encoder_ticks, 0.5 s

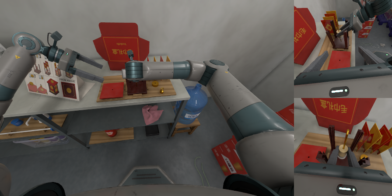R joints 84 13 -85 111 -147 96 88, 684 55 968, 78 7 -62, 9 -100 0, 33. L joints 59 56 -34 107 -74 78 -28, 606 238 1041, 22 -73 -64, -96 -29 0, 128. Torso joints 627. Base. Camera 135 -1 1350, 67 -2 -74, -3 -100 0
3004,2190,1079,3315,380,3140,3048,33,2724,2686,1656,3264,1206,2941,1729,128,627,0,0,2048

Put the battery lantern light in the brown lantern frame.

2962,2193,1033,3307,324,3110,3073,23,2728,2686,1657,3264,1207,2943,1731,128,624,0,0,2048
